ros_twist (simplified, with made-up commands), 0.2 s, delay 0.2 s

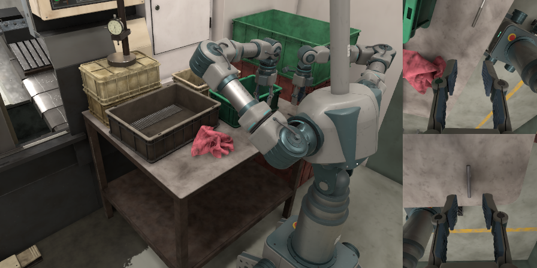R 379 -324 811, 1 0 -100, 0 -100 0, 36. L 380 -60 897, -1 1 -100, -93 -36 0, 36. Base. Camera -307 905 1526, 61 -56 -56, -67 -74 1

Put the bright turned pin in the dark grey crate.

right_twist: {linear: {x: 0.001, y: 0.003, z: -0.042}, angular: {x: 0.00, y: 0.00, z: 0.00}}
right_gripper: {position: 0.036}
left_twist: {linear: {x: 0.000, y: -0.083, z: -0.191}, angular: {x: 0.02, y: -0.01, z: -0.62}}
left_gripper: {position: 0.036}
cmd_vel: {linear: {x: 0.000, y: 0.000}, angular: {z: 0.00}}
